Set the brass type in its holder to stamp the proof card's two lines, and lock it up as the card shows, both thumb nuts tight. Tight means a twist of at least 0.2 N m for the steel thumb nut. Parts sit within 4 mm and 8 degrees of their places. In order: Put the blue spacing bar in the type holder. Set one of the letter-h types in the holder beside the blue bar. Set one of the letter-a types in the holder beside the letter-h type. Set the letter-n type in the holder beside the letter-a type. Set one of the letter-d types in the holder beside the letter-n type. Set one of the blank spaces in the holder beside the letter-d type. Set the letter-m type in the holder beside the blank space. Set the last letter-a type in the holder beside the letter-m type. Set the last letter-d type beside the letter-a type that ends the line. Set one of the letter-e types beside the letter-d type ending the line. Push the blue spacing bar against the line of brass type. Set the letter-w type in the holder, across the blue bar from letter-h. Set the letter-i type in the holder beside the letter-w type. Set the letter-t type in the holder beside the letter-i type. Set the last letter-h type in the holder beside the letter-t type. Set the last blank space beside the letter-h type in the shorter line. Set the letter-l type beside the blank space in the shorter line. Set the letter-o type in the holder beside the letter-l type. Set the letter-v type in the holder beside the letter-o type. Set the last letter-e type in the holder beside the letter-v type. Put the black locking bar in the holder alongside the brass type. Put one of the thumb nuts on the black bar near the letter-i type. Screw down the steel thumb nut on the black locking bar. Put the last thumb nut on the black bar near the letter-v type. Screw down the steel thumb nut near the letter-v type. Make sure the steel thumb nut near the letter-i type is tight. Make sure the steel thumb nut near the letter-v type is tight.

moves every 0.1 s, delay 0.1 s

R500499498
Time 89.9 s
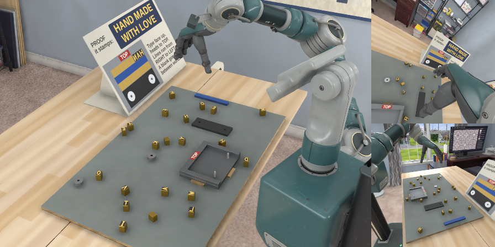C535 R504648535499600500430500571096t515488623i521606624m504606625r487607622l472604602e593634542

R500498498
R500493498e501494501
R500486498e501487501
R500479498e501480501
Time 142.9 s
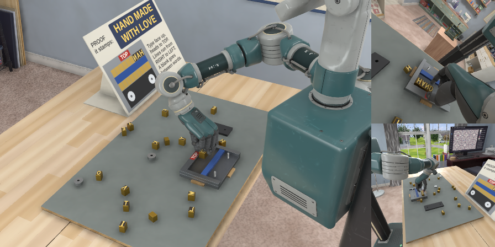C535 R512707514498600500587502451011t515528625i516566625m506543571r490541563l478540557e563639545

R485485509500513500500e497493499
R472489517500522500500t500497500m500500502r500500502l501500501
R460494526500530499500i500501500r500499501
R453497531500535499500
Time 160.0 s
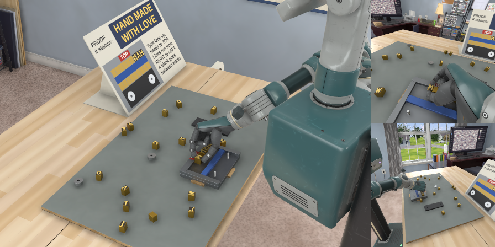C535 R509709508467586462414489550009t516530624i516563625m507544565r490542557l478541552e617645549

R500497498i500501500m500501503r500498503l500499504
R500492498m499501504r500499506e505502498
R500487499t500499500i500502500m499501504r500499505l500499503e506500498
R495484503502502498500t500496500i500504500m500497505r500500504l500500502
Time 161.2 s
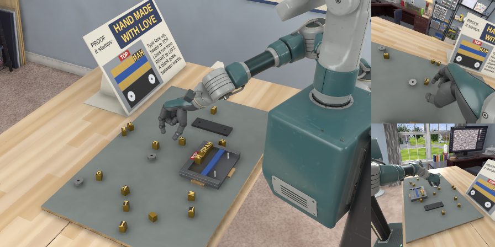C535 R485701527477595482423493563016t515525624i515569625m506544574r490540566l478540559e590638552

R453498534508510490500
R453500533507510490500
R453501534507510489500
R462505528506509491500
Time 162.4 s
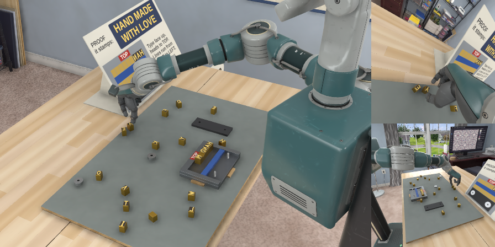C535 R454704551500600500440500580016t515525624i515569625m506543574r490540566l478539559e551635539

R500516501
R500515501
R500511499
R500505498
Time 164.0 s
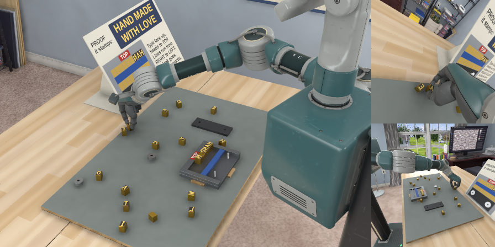C535 R454711552500600500440500580006t515531624i516562625m507543573r490540565l479539558e550639538

Rm500500497r500500497l500500497
Rt501507498i501494498r500500497
Rm500500497r500500497l501500498
Rm500500497r500500497l501501498
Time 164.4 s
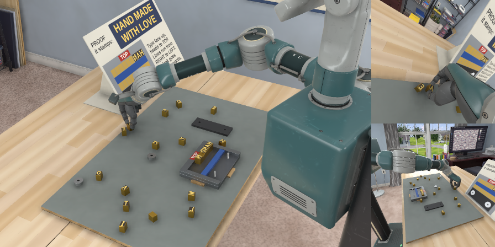C535 R454711552500600500440500580006t515532624i516561625m507544571r490540563l479539556e550639538

Rt500506499m500500497l501501498
Rm500500497r500500497l500500498
hold
R501499499m500500497r500501498l500501498
hold
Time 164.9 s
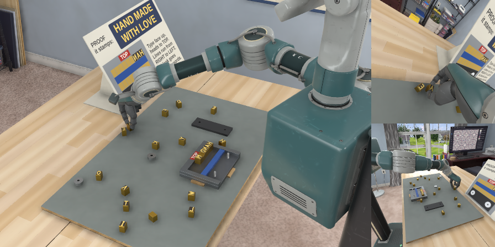C535 R454711552500600500440500580005t515532624i516561625m507544567r490540560l479540554e550639538

hold
R500499498m500501499r500501499
hold
R500496498
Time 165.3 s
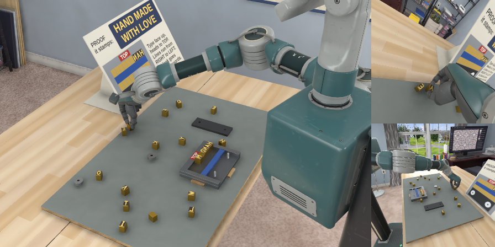C535 R454711552500600500440500580005t515532624i516561625m507544565r490541558l479541552e550639538

R500484498
R503471496
R514467485501496500500
R527472472501493500500
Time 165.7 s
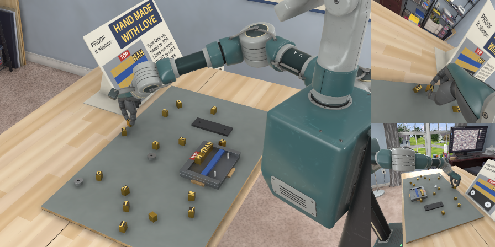C535 R454706552500600500440500580006t515532624i516561625m507545564r490542558l479541552e551636539

R537483463501491499500
R541493459500490499500
R542500457500490499500
R542501456500490499500
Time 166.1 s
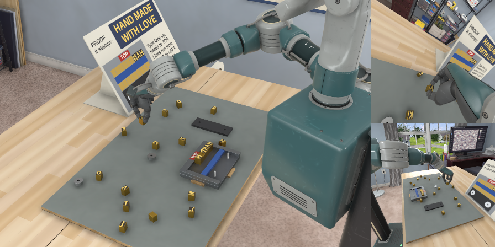C535 R468698539500600502431499573006t515532624i516561625m507545564r490542558l479541552e563629545

R542500456501491498500
R542500457501491498500
R542501457500490499500
R542502457500490499500e517498505
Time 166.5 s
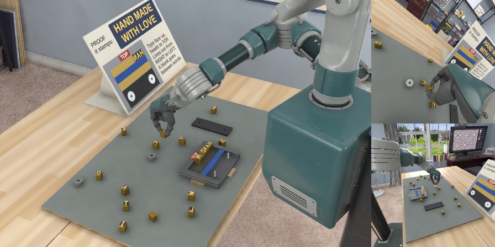C535 R485698522501600503423498563006t515532624i516561625m507545564r490542558l479541552e572628548

R542505457501490499500e511499503
R538508460501491499500
R527515471500493499500
R515517483500495499500
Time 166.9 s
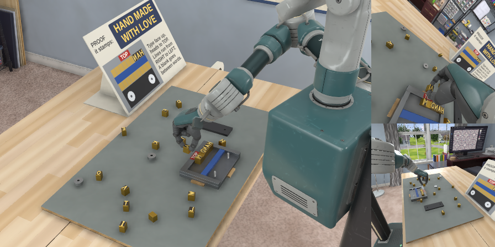C535 R502700506500600505415498552006t515532624i516561625m507545564r490542558l479541552e577628550

R506512493500497499500
hold
hold
R500500499t501506498
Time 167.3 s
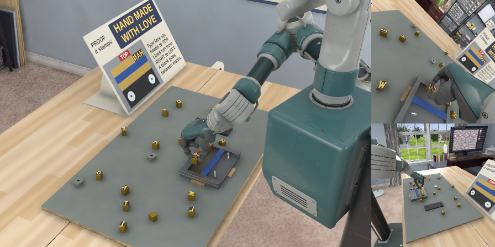C535 R506704502501600505412499548006t515532624i516561625m507545564r490542558l479541552e577631550

R501504501498501499500
R503509503496502499500
R503510504
R502508502
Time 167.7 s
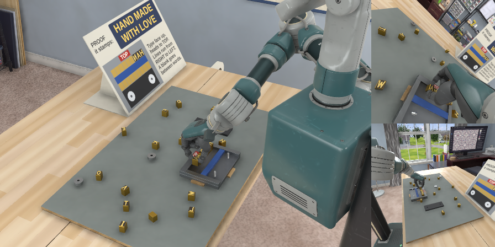C535 R506707503502600501413501549006t515532624i516561625m507545564r490542558l479541552e579632550

R500504500
R500502500
R500500500
hold
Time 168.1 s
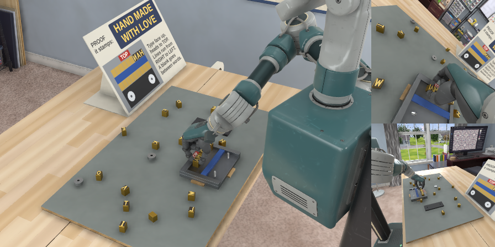C535 R507709504502600501413501549006t515532624i516561625m507545564r490542558l479541552e580634550

hold
hold
Rt501503499i500497499
R500500499t500501500i500500501
Rt500499500i500501500
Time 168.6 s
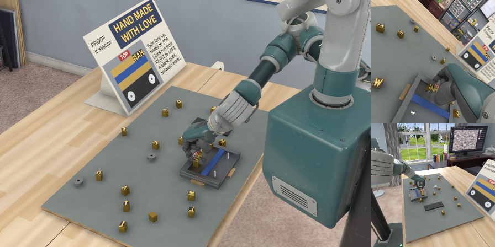C535 R507709504502600501413501549006t515532624i516561625m507545564r490542558l479541552e580634551

Rt500498500i500502500
Rt500499500
hold
R500499498i500499500
R500497498
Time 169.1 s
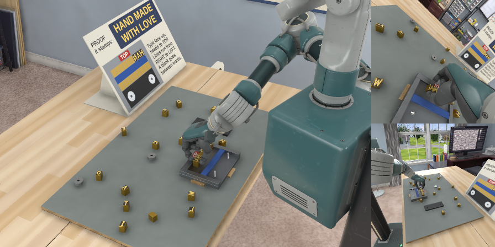C535 R507709504502600501413501549009t515530624i516563625m507545564r490542558l479541552e580634551

R500492498t500499500i500500499m500500502r500500501l500500501
R500487499i500501500r500500502
R499485505500501500500t500496500i500505500m500499503r500499502l500499502
R497485516500504500500t500496500i499505501m500498504r500499505l500500503
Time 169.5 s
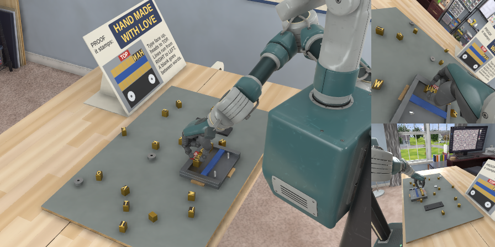C535 R507706504502600501413501549009t515529624i516563624m507545566r490542559l479541553e581632551

R494488531500508501500m500499504l500500503
R492493545500510501500t500498500i499502500m500499504r500499504l500500503
R491497554500511500500i500501500
R490499556500512500500m500500502r500500502l500500502
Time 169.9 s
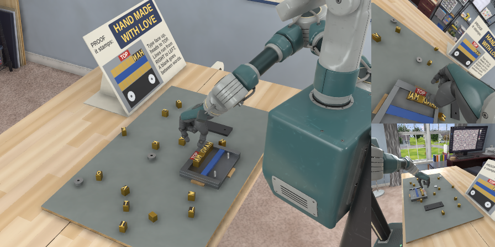C535 R504701519501600500419501559015t515525624i515568625m507543571r491540564l478540557e587629551

R490499556501512500500m500500502e512498501
R490499556501512501500l500500501e507497500
R490499556501512501500m499501502r500500501l501499502
R490499556501512501500
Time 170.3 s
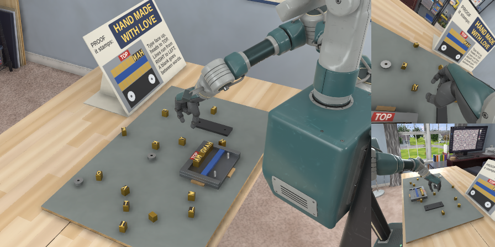C535 R500701539501600500429501570015t515525624i515569625m507542572r490540565l478540558e592628552

R490499555500512500500l500499501
R490499555500512501500
R490500555501513501500m500500501
R490501555501512501500
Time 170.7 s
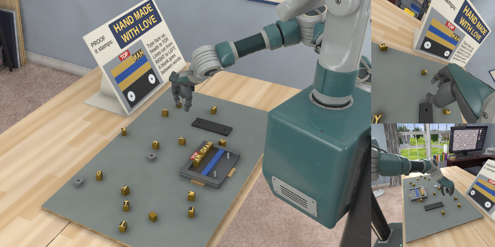C535 R496701566500600500443501582016t515525624i515569625m506543574r491540566l478539560e591628552

R492504547501511500500
R495509533501508500500
R497509517501505501500
hold
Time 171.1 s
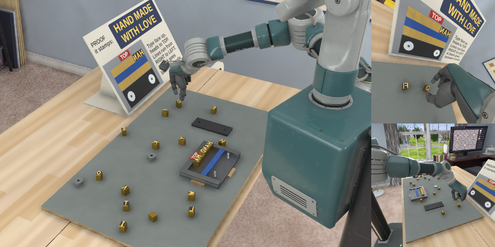C535 R493703583500600500454501589016t515525624i515569625m506543574r491540566l478539560e585631551

R500500500
R500499498501500500500
hold
R499503499
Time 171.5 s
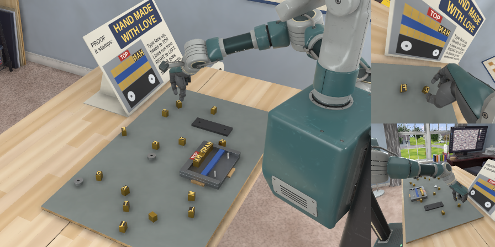C535 R492704584500600500456500590016t515525624i515569625m506543574r491540566l478539560e584632551

R500510502
R500515502
R500516500
R500512499
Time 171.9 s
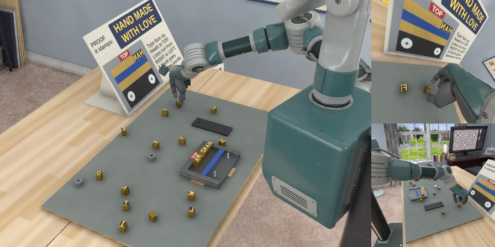C535 R492709585500600500456500590016t515525624i515569625m506543574r491540566l478539560e583634551

hold
hold
hold
Rt500504500i499495500
hold
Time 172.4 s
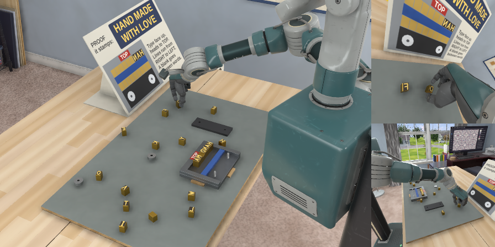C535 R492711586500600500456499590016t515525624i515569625m506543574r491540566l478539560e582635551

Rt500504500i500495500
Rt500504500i501494500
Ri501495500
Rt500503500
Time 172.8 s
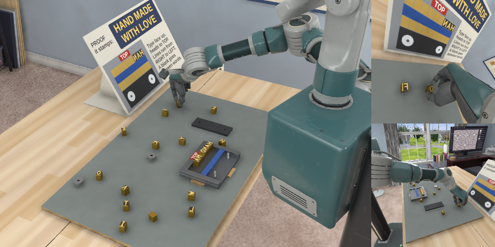C535 R492711586500600500456499590010t515529624i515564626m506543574r491540566l478539560e582635551

Rt500501500i500498499
Rt501505499i501494498m500500498r500500498l501500499
Rt501506498i501493498m500500497r500500497l501500497
Rt501508498i501493498
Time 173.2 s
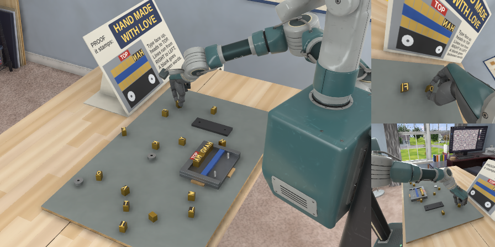C535 R492711586500600500456499590007t515530624i516560625m506543574r491540566l479539559e582635551

Rm500500497r500500497
Rm500500497r499500497l500500498
Rm500500497l500500498
Rm500500497r500500497l500500498
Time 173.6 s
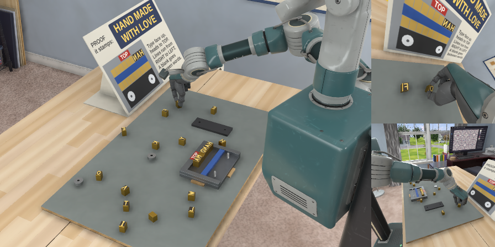C535 R492711586500600500456499590006t515531624i516560625m506544570r490540562l479539556e582635551

Rm500500497l501501498
R500492498
R500480498m500500497r500501498l500501498
R501470490500498500500
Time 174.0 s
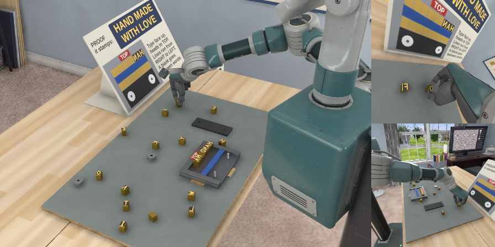C535 R492709585500600500456499590006t515531624i516560625m506544567r491540559l479540554e582635551

R503469476500494500500e513480501
R505476461500491500500m500501499r499502499l500501499
R507486451500490500500
R507495446500490499500
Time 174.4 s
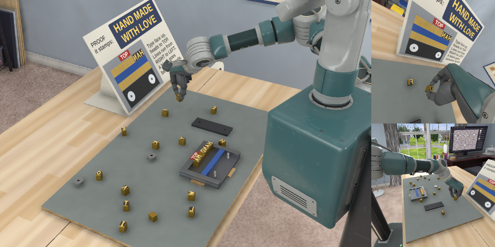C535 R493699577499600501450499586006t515531624i516560625m506544565r490541558l478541552e587628551

R507499445500490499500
R506501445500490500500
R507500445500490500500
R507500445500490500500
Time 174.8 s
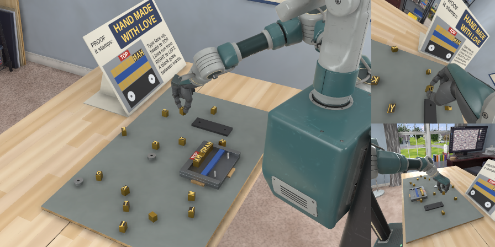C535 R497698553499600501437499577006t515531624i516560625m506545564r490542557l478541552e591627552

R507500445500490500500
R506500445500489500500
R506500445500489500500
R507500445500490500500e486497499
